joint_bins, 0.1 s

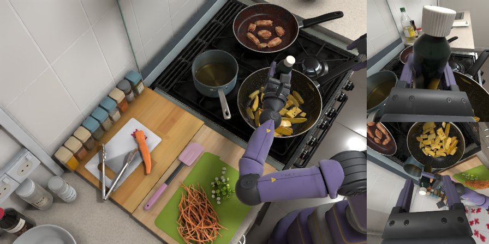R joints 153 12 -122 92 -35 57 147, 344 51 333, 27 33 -91, -96 1 -28, 51. L joints -1 74 -8 123 -36 -9 -89, 417 217 225, 91 -42 3, -39 -88 -26, 40. Torso joints 437. Camera -220 538 1173, 47 0 -88, -14 -99 -8

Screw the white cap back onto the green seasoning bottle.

128 128 128 128 128 128 128 190 107 130 150 127 132 121 134 115 128
